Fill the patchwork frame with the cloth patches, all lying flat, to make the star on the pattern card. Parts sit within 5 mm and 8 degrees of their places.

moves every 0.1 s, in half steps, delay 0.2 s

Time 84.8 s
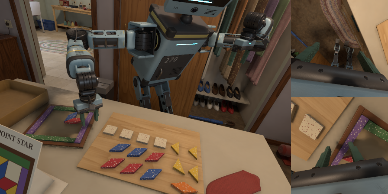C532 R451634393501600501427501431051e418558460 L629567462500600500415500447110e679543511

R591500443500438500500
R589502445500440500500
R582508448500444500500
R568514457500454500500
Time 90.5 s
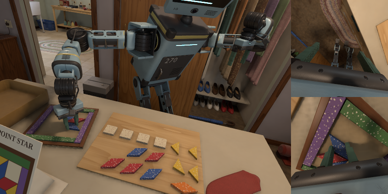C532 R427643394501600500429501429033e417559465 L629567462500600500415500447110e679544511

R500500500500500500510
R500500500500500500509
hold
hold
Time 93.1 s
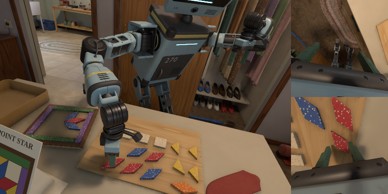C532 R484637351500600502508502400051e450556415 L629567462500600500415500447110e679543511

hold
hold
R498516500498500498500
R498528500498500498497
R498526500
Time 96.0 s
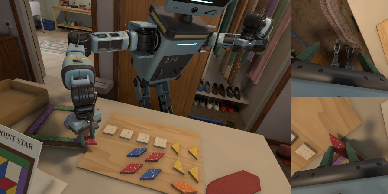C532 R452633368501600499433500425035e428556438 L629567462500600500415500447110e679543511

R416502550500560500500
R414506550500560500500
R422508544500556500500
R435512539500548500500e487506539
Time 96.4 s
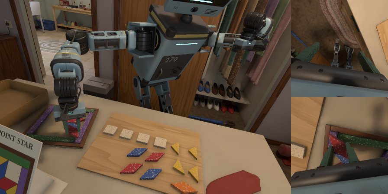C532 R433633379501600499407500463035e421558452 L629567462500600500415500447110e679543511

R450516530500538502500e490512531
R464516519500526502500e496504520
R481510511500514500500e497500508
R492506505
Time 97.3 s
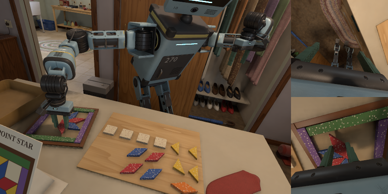C532 R419638387500600499400500499035e418559462 L629567462500600500415500447110e679543511

R500520500
R502526500
R504520500
R506508498
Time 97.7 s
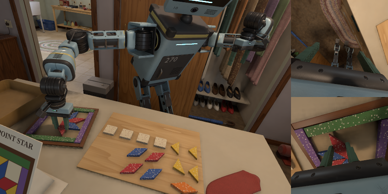C532 R419641387501600500400501500035e418559461 L629567462500600500415500447110e679543511

hold
hold
R500500500
hold
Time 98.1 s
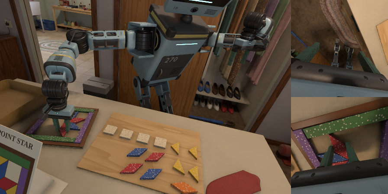C532 R420642387501600499400501500035e418559460 L629567462500600500415500447110e679543511

R500500500500500500510
R500500500500500500507
hold
hold
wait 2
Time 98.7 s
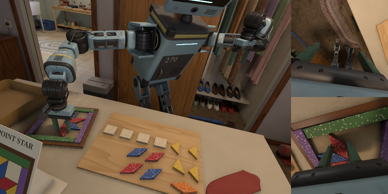C532 R420642387501600499400501500042e418559460 L629567462500600500415500447110e679543511

R500482500
R504466498500502500509
R523468490500506500500
R546476475500510500500e504504480
R573480462500516500500
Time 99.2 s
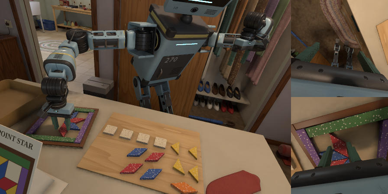C532 R420639387501600499400501501046e418559461 L629567462500600500415500447110e679543511

R594482453500522500500
R604488448500526500500
R609496444500526500500
R613500443500526498500
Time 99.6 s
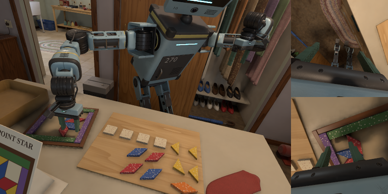C532 R434634380501600499401501512051e420558454 L629567462500600500415500447110e679543511

R613500445500526498500
R610500446500528500500
R611500444500528500500
R611500444500526500500e568492421
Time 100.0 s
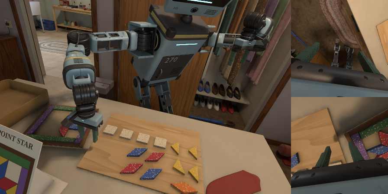C532 R458633368501600500405501531051e429556437 L629567462500600500415500447110e679543511

R611500444498526500500e576490424
R606502446498526500500
R596510453500524500500
R581514460500520500500
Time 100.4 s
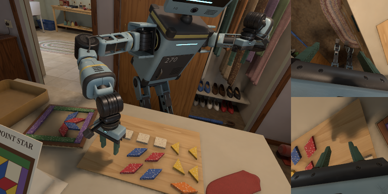C532 R482633357501600500413501550051e443555420 L629567462500600500415500447110e679543511

R567516467498514500500
R544516477498510500500
R525512488
R508504495500502498500
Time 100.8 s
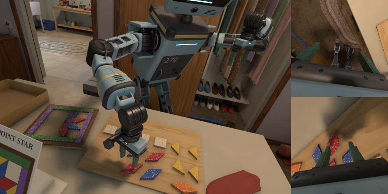C532 R500636348500600500422500562051e459556409 L629567462500600500415500447110e679543511

hold
hold
hold
R500518500
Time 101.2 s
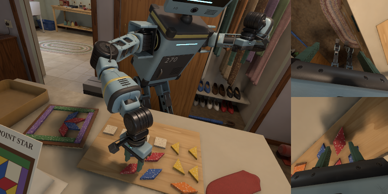C532 R503637346501600500424501564051e462557408 L629567462500600500415500447110e679543511

R498532500500500502497
R498526500
R500512500500500500497
hold
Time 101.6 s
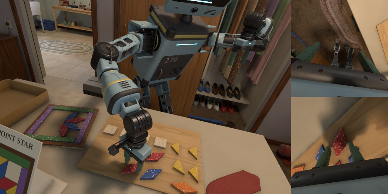C532 R503641346501600500424501564048e463559407 L629567462500600500415500447110e679543511

hold
R500500500500500500497
R500500500
R500500500500500500497
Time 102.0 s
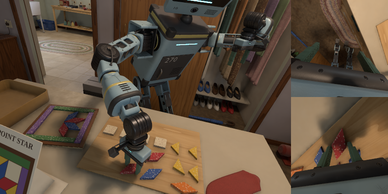C532 R503642346501600500424500565045e464559407 L629567462500600500415500447110e679543511

hold
R500500500500500500497
hold
hold
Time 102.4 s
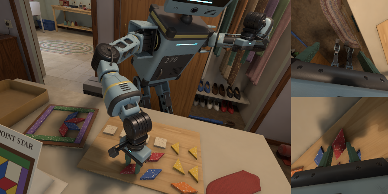C532 R503642346501600500424500565039e464559407 L629567462500600500415500447110e679543511

hold
R500482500500500500497
R498466502500498500496
R479464516500490500509
R453474534500480500497
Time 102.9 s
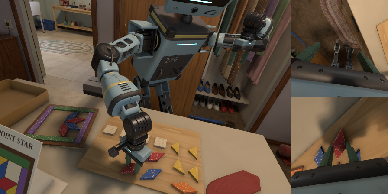C532 R503641346501600500424500565036e463559407 L629567462500600500415500447110e679543511

R426478550500468500496
R409480563502458500509
R396488572502454500497
R392496578502452500500
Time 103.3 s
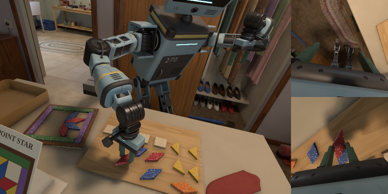C532 R494635353501600500415501553034e452556414 L629567462500600500415500447110e679543511

R392500578502450500496
R392500578502450500509
R392500578500452500509e438510604
R390500580500450502500e444516608 Le500502500
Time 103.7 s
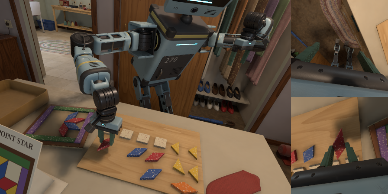C532 R471633369501600500402501520033e432556432 L629567462500600500415500447110e679543511

R392500578502450502500e454516607
R392500576502450500500e466508602
R390504580502450500500e472504604
R392500578502450500500e480498599
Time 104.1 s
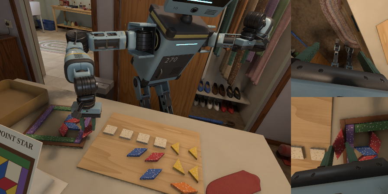C532 R448633385500600500401500483033e420559455 L629566462500600500415500447110e679543511

R396504574502452502500e489500585
R402508569502456502500e494500574 Le500502498
R417512560500462500500e497500560
R436514545500470500500e499498540
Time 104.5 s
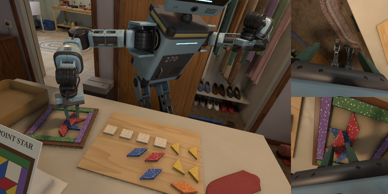C532 R424634402500600500414500449033e415559476 L629567462500600500415500447110e679544511

R457518533502480500500
R475510516500488500500
R489506507
R496502504
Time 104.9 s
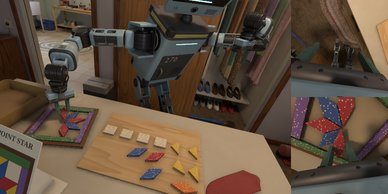C532 R410637412500600500427500431033e415559486 L629567462500600500415500447110e679543511

hold
hold
R500506498
R500512498498500498500
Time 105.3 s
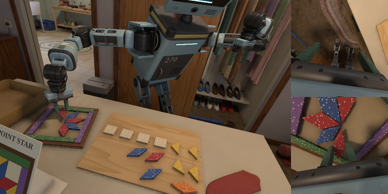C532 R409638413500600500429500430033e415559486 L629567462500600500415500447110e679543511

R500520498
R500526500
R502520500
R504508498
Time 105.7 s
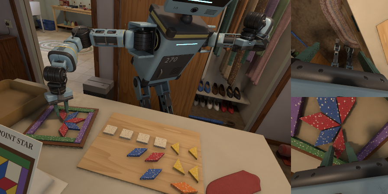C532 R409641412501600499429500430033e415560486 L629567462500600500415500447110e679543511

R504502498
hold
hold
R500502500500500498510
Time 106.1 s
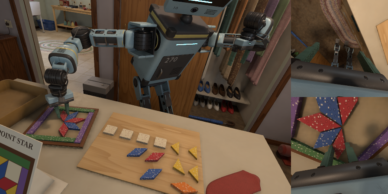C532 R409643412501600499429500430033e415560485 L629567462500600500415500447110e679543511

R500502500500500498509
hold
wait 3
R500482500
R504466498500500502509e500494506
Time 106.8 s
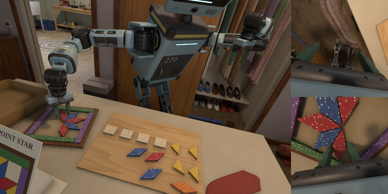C532 R409643412502600499429501430042e415561485 L629567462500600500415500447110e679543511

R523466490500510502500e500496502
R548472476500522500500e499496484
R575476462500532500500e498494468
R594480451500540500500e502498452
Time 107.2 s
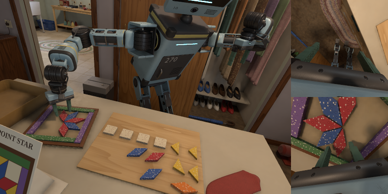C532 R411638411501600499427500431051e415560486 L629567462500600500415500447110e679543511

R604490446500546500500e503500440
R611498444500550500500e508508424
R613496439498550500500e510500419
R613504445500550500500e519500409
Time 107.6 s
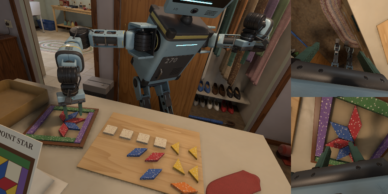C532 R430634402501600500411501454051e415559476 L629568462500600501415500447110e679544511

R615498441498550500500e527492406
R613500443498550498500e533494404
R613498443498550498500
R613500445500550500500
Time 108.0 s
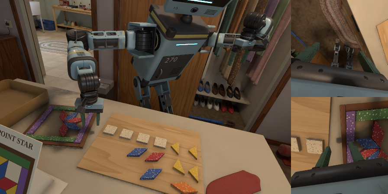C532 R454634390500600499401500490051e419559457 L629567462500600500415500447110e679543511

R615500445500550500500
R613500443500550500500
R608504446500548498500
R600508452498544498500e574490423
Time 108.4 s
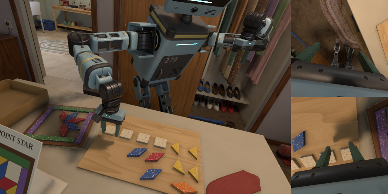C532 R478633378499600500403500526051e430556435 L629567462500600500415500447110e679543511

R583514458498538500500e571492435
R567516465498530500500
R544516479500520500500
R525508488500510500500
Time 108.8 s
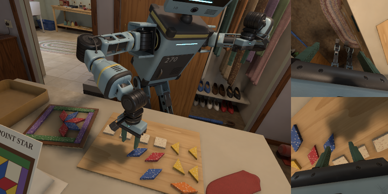C532 R499635368499600500417500556051e446554418 L629567462500600500415500447110e679543511

R510506495500504500500
hold
hold
hold
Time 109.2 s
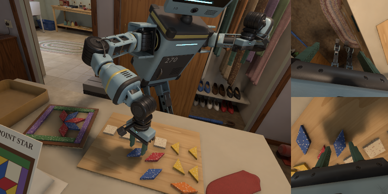C532 R506637365499600500423499564051e453555413 L629567462500600500415500447110e679543511

R498516500500500498500
R498530502500500496497
R498526502
R498512500
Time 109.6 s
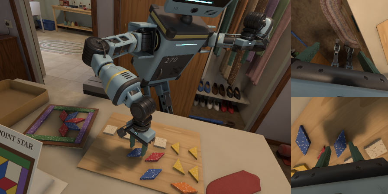C532 R506639365500600500423500564051e453555413 L629567462500600500415500447110e679543511

R500504500500500500497
R500502500
hold
R500500500500500500497
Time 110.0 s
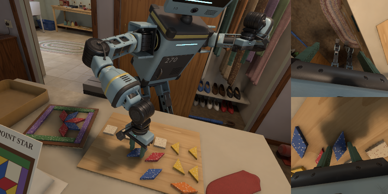C532 R506642365501600500423501564045e453557413 L629567462500600500415500447110e679543511

hold
R500500500500500500497
hold
R500500500500500500497
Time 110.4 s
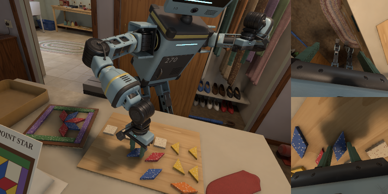C532 R506642365501600500423501564039e453557413 L629567462500600500415500447110e679543511

hold
hold
hold
R500484500500500500497
R496466502500502500496
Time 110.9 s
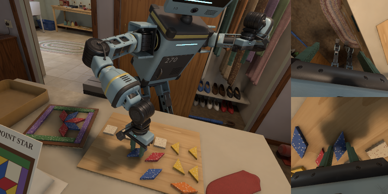C532 R506642365501600500423501564037e453557413 L629567462500600500415500447110e679543511

R475464510500506500500
R448474520500512500500
R417478530500520500500
R399480538500526500500
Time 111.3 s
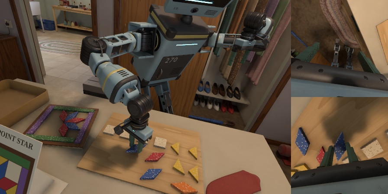C532 R502636366501600500425501566034e450555415 L630567462500600500415500447110e679543511

R386488543500528500500
R382496547500528500500
R378500547500528500500
R378502547502530500500
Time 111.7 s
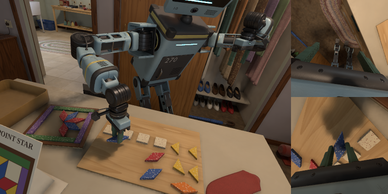C532 R480633374501600500439501579034e434556429 L629567462500600500415500447110e679543511

R380500547502530500500e455512591 Le500502500
R378500549500530500500e461516591
R380500547500528500500e469514588
R378502549502528502500e478508579
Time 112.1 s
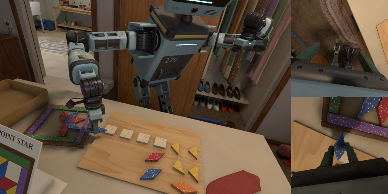C532 R454633384502600500458501591034e422558449 L629567462500600500415500447110e679543511

R380500547500530502500e482508575
R380500547500530500500e489506565
R384504545500528500500e492502554 Le502500502
R390508544500526500500e495504540
